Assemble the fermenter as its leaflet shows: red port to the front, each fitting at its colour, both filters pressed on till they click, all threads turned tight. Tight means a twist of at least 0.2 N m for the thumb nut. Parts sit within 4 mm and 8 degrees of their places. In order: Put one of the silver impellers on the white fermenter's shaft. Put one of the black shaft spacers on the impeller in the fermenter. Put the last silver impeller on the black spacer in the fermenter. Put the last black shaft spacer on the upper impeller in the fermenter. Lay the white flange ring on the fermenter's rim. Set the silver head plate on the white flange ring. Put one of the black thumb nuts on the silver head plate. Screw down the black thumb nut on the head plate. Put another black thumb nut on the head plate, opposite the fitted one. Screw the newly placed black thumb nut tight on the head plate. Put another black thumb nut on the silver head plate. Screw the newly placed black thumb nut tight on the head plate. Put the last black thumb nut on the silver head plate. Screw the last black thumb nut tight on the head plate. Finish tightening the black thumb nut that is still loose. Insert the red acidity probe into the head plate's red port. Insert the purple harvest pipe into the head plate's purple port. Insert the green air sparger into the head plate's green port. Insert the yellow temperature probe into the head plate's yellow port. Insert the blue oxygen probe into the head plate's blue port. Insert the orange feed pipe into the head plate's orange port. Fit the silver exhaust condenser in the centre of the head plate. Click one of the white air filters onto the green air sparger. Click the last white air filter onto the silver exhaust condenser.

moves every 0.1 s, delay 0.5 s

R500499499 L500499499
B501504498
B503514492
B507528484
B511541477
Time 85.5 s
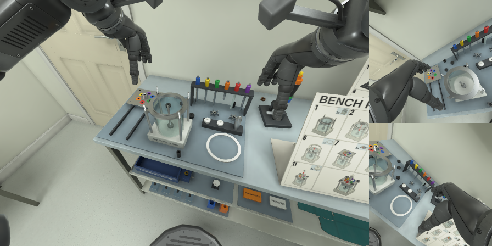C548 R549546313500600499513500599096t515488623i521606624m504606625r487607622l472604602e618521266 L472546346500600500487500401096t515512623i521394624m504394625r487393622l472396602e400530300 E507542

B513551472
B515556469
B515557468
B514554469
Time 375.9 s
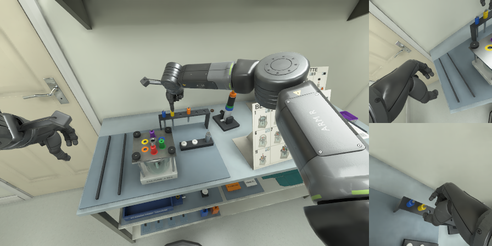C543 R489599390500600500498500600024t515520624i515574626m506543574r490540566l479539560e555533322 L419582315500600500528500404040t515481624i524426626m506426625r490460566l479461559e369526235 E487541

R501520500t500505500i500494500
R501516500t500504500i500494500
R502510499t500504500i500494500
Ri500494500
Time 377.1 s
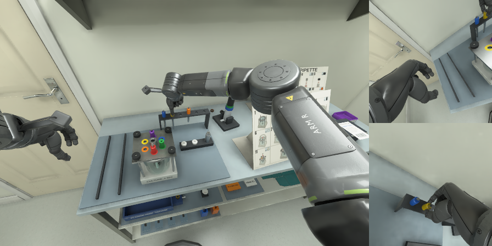C543 R489607391500600500498500600007t515529624i516560626m506543574r490540566l479539560e554537323 L419582315499600500528500404040t515481624i524426626m506426625r490460566l479461559e369526236 E487541

R501479499t501514496m500500497r500500497l501501497e499488498
R501463499m500500497r500500497e501479496
R501451499m500500497r500500497l500500498
R501444499m500500497r500500497l500500498
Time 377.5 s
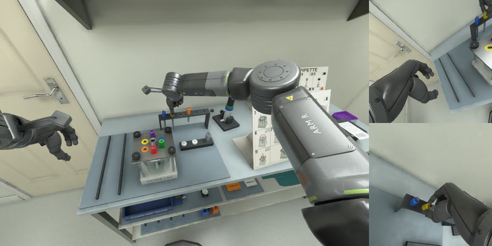C543 R489607391500600500498500600006t515530624i516558626m506543572r490540565l479539558e554537323 L418582315500600500528500404040t515481624i524426626m506426625r490460566l479461559e369526236 E487541

R501439500
R500441496m500500497r500501497l500501498
R498442491
R493446481t502515496m500500497l500501498
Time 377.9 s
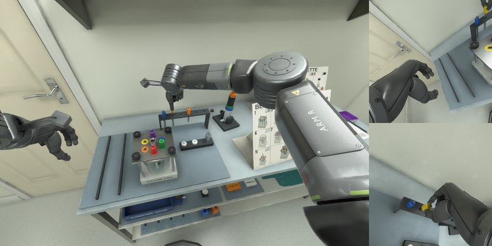C543 R489597390500600500498500600005t515530624i516557626m506544569r490540561l479540555e554533322 L418582315500600500528500404040t515481624i524426626m506426625r490460566l479461559e369526235 E487541

R489452470
R485462460m500501498r500501499l500501499
R482473452
R481484448
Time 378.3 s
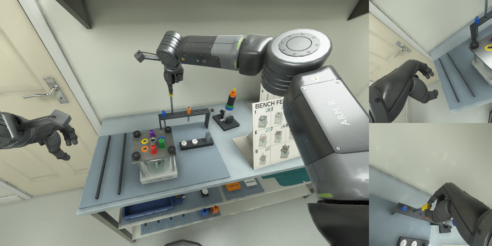C543 R489574390500600500498500600005t515530624i516557626m507544566r490540558l479540553e555523319 L419582315500600500528500404040t515481624i524426626m506426625r490460566l479461559e369526235 E487541

R480492446r499502499
R479498446e492483490
R479503445e489484490
R480509448e487489492
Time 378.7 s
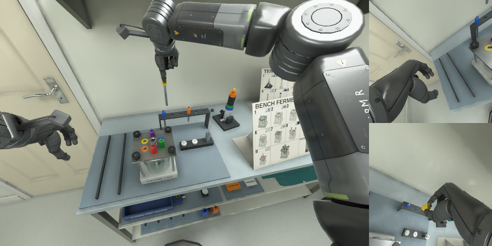C543 R482556375500600501497499600006t515531624i516558626m507545563r490541557l478542551e555510314 L419582315500600500528500404040t515481624i524426626m506426625r490460566l479461559e369526235 E487541

R482517451e485494494
R486522462
R492523476
R497519489
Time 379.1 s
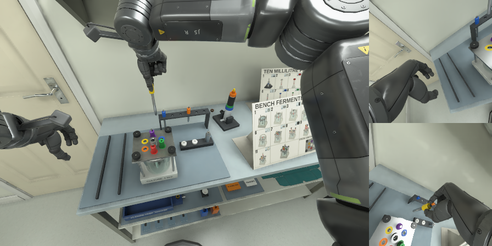C543 R474555357500600501497500600006t515531624i516558626m507545563r490543556l478542551e553505311 L419582315500600500528500404040t515481624i524426626m506426625r490460566l479461559e369526236 E487541

R500510497
hold
hold
hold
